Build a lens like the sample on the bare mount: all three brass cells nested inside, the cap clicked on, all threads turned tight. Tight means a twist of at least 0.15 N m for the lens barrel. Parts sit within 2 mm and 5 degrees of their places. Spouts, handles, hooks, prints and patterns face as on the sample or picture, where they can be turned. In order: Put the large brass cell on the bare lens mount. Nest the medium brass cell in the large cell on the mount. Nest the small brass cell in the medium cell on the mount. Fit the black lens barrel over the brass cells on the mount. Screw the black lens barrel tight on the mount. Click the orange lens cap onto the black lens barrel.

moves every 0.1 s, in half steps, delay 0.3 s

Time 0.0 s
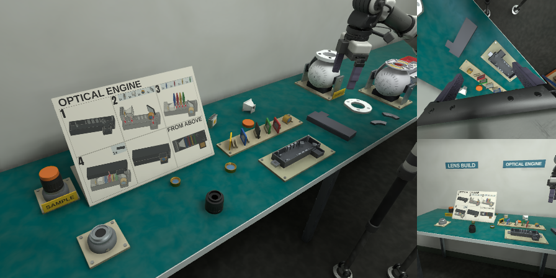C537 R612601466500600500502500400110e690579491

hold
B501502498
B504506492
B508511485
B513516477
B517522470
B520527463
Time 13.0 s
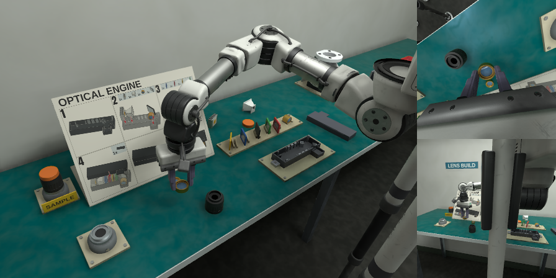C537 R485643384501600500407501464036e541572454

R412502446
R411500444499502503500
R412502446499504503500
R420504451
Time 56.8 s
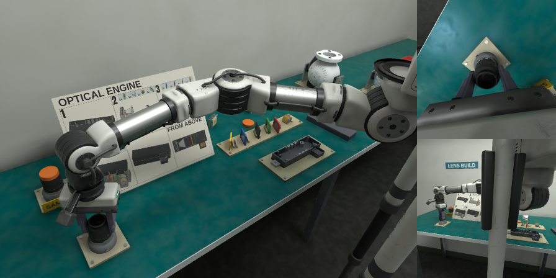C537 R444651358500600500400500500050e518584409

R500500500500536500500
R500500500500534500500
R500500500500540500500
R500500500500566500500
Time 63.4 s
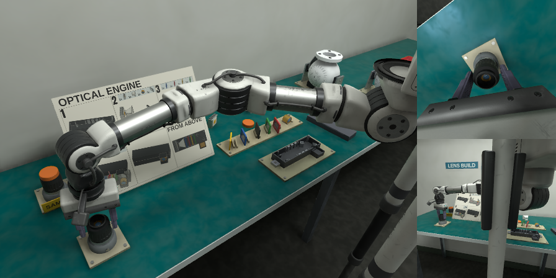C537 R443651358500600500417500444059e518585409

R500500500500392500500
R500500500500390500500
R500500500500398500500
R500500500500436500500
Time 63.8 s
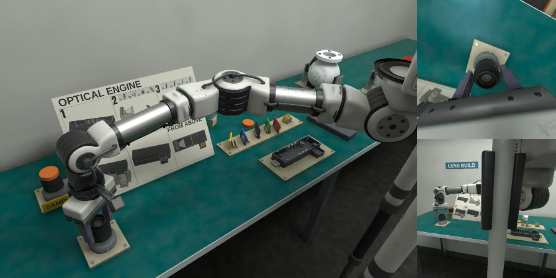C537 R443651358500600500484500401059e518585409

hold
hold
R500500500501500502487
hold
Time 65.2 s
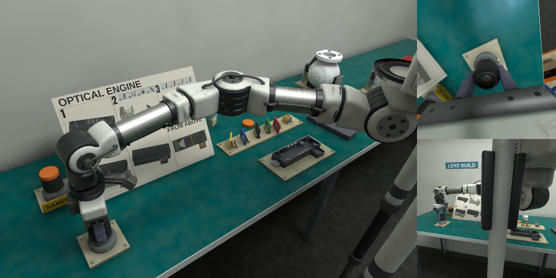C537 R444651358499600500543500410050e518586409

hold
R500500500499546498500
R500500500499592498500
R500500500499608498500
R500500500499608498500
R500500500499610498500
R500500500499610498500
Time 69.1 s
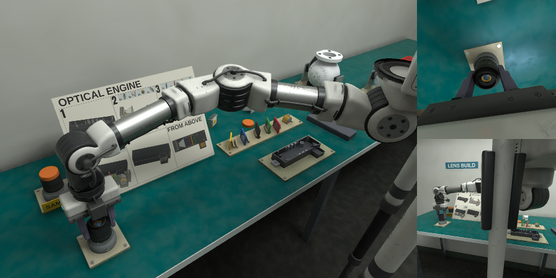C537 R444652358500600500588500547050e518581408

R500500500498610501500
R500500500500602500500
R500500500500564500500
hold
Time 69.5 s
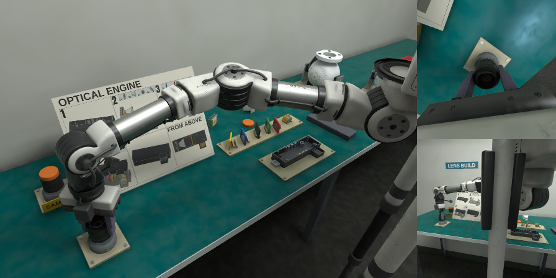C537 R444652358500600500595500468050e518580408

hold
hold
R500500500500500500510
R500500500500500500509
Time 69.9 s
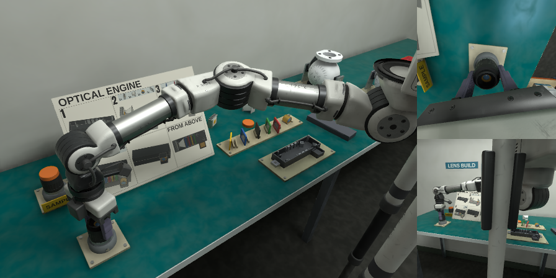C537 R444652358500600500582500443050e518580408

hold
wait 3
R500500500500476500500
R500500500500432500500
R500500500500402500500
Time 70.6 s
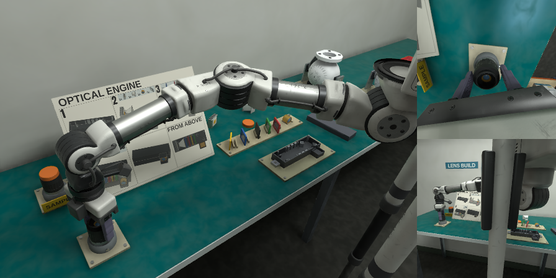C537 R444652358500600500582500443059e518580408

R500500500500392500500
R500500500500390500500
R500500500500390500500
R498500501500392500500
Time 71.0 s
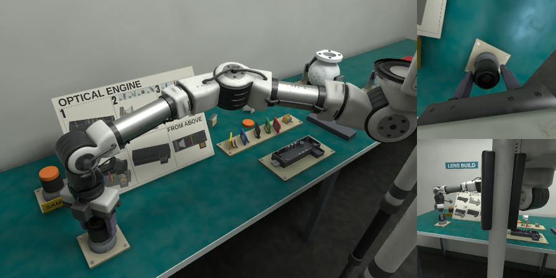C537 R444652358500600500600500492059e518581408

R500500500500392500500
R500500500498390501500
R500500500498390501500
R500500500501390502500
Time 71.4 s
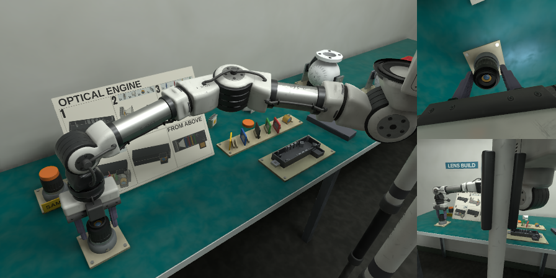C537 R443652358500600500573500568059e518582408

R502502499501392502500
R500500500500392500500
R500500500500390500500
R499500498500390500500
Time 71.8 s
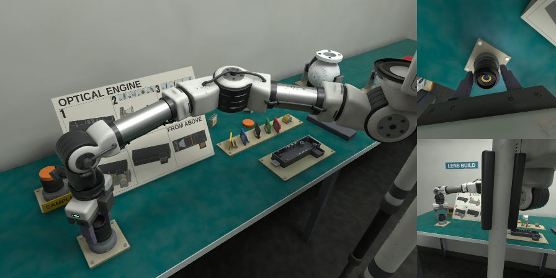C537 R444652358500600500500500600059e518583409

R500500500500392500500
R500500500500392500500
R500500500501390502500
R500500500500390500500
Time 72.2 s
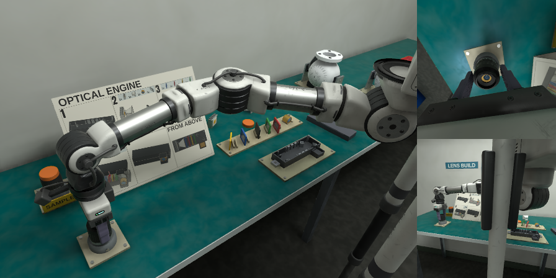C537 R444652358500600500427500568059e518584409

R500500500500390500500
R500500500500392500500
R500500500500392500500
R500502500500390500500
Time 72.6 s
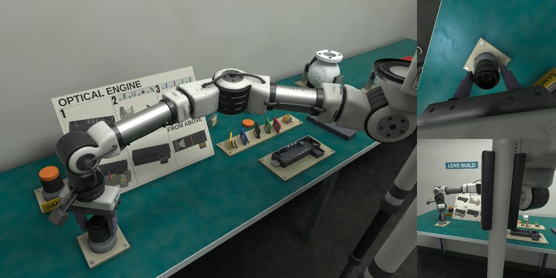C537 R444652358500600500400500492059e518585409

R500502500500390500500
R500500500500392500500
R500498500500392500500
R500500500500390500500
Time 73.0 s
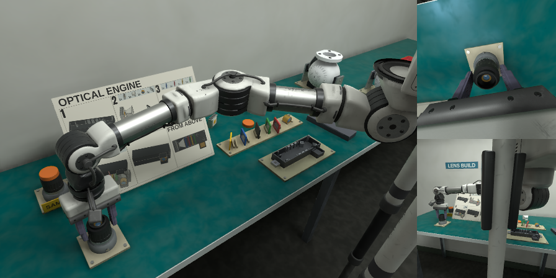C537 R444652358500600500438500422059e518585409

R500500500501390502500
R500500500501416502500
R500500500500460500500
hold
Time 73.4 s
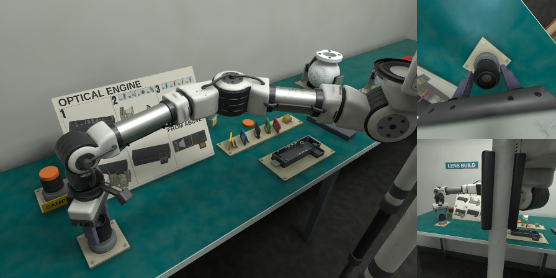C537 R444652358500600500515500401059e518586409

R500500500
R500500500500500500487
hold
hold
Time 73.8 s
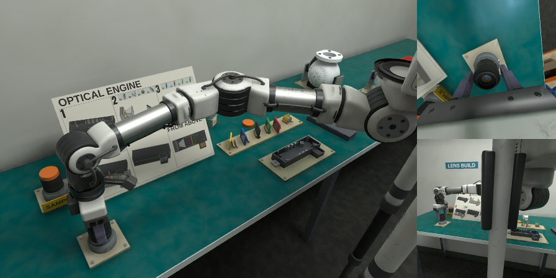C537 R444652358500600500542500409059e518586409

hold
hold
R500500500500500500496
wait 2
R500500500500546500500
R500500500500592500500
R500500500500608500500
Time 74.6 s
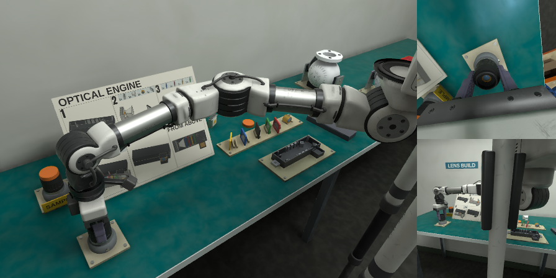C537 R444652358500600500542500409050e518586409

R500500500500608500500
R500500500500608500500
R500500500500610500500
R500500500500610500500
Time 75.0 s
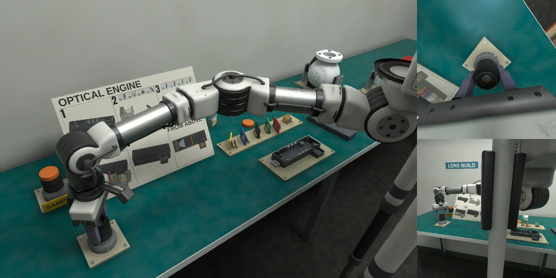C537 R444652358500600500479500402050e518585409

R500500500500604500500
R500500500500578500500
R500500500498552501500
R500500500498540501500
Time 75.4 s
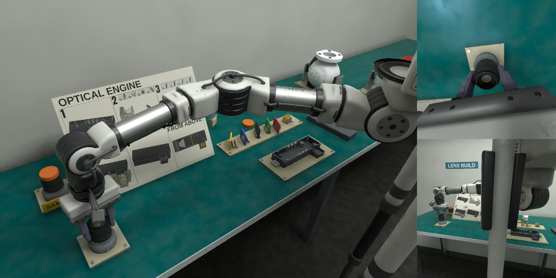C537 R444652358500600500415500448050e518585409

R500500500500536500500
R500500500500536500500
R500500500498540501500
R500500500500566500500
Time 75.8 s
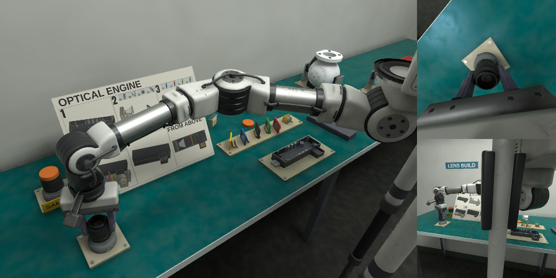C537 R444652358500600500401500486050e518585409

R500500500500594500500
R500500500498606501500
R500500500500608500500
R500500500500608500500
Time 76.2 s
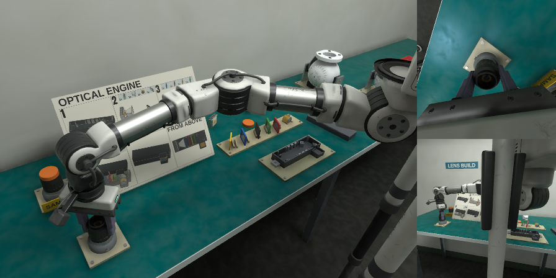C537 R444652358500600500404500528050e518584409

R500500500500604500500
R500500500500580500500
R500500500500552500500
R500500500500538500500
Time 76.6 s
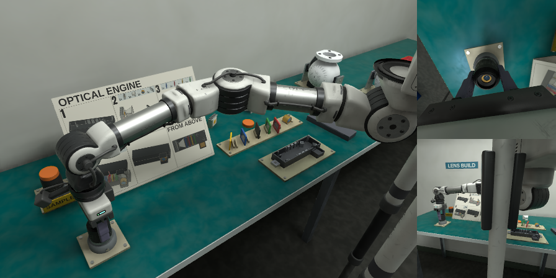C537 R444652358500600500454500589050e518583408

R500500500500536500500
R500500500500536500500
R500500500500542500500
R500500500500566500500
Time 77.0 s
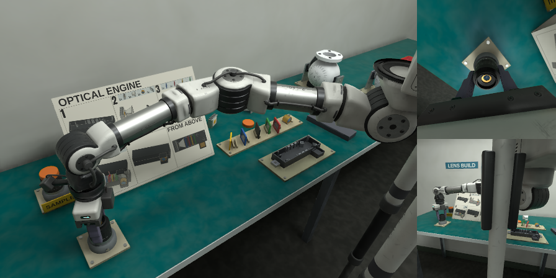C537 R444652358500600500493500600050e518583408

R500500500500588500500
R500500500500576500500
R500500500500552500500
R500500500500494500500
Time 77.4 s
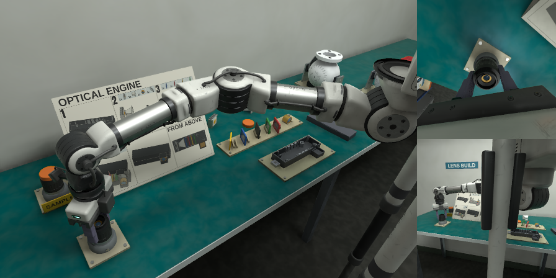C537 R444652358500600500535500594050e518583408

hold
hold
hold
hold
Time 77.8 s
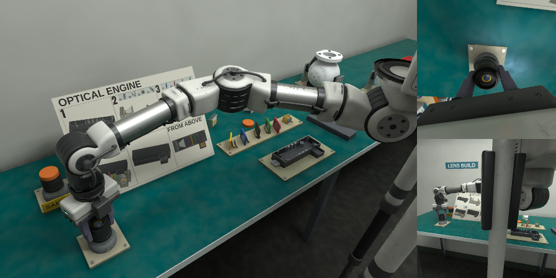C537 R444652358500600500553500585050e518582408

R500500500500512500500
R500500500500526500500
R500500500500532500500
R500500500500534500500
R500500500500534500500
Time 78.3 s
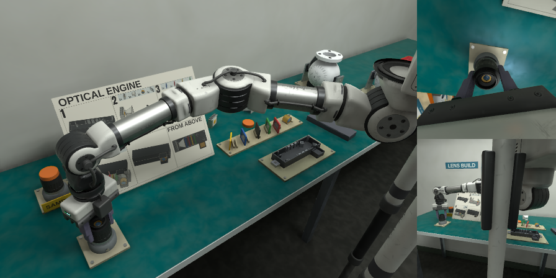C537 R444652358500600500557500582050e518582408

R500500500500532500500
R500500500500520500500
R500500500500508500500
hold
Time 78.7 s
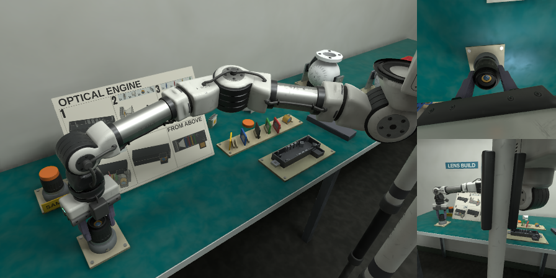C537 R444652358500600500575500566050e518582408

hold
R500500500500504500511
hold
hold
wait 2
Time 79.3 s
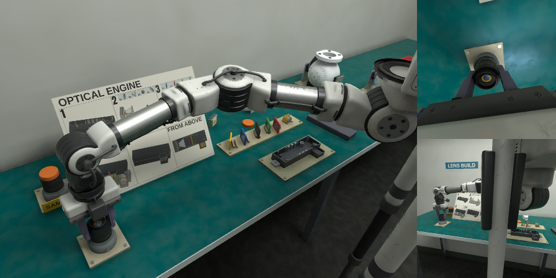C537 R444652358500600500579500562050e518582408

hold
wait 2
R500482500
R500462500
R502442503
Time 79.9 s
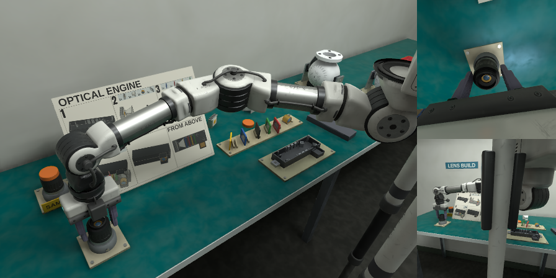C537 R444652358500600500579500561061e518582408

R509430508
R527426528
R545432551
R563458570
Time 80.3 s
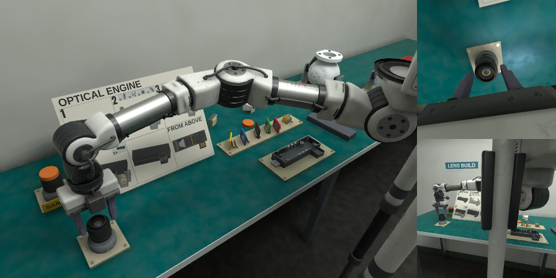C537 R444643359500600500579500561061e518576410

R572486579
R574502582
R574508582
R574510582
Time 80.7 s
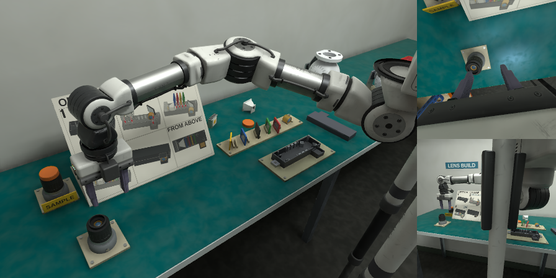C537 R455631370499600500580500561061e526567430

R576512581
R576512581
R574512582
R574510582
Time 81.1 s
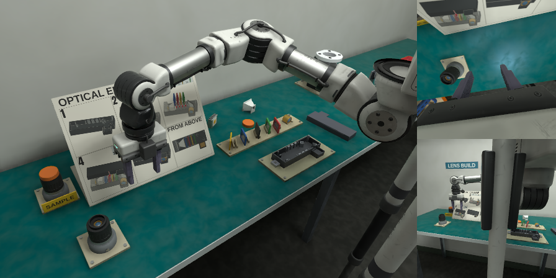C537 R471632388500600500579500561061e540564450

R574510582
R574510582
R574510582e592504554
R574510582
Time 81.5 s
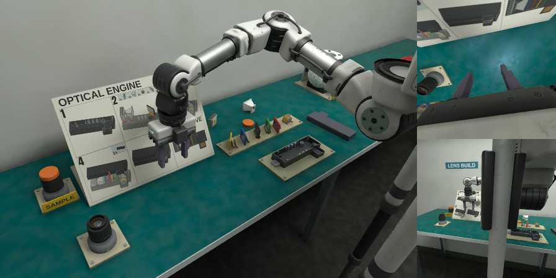C537 R488634406500600500580500561061e558563466

R576510581
R573510581
R570510584
R568510588
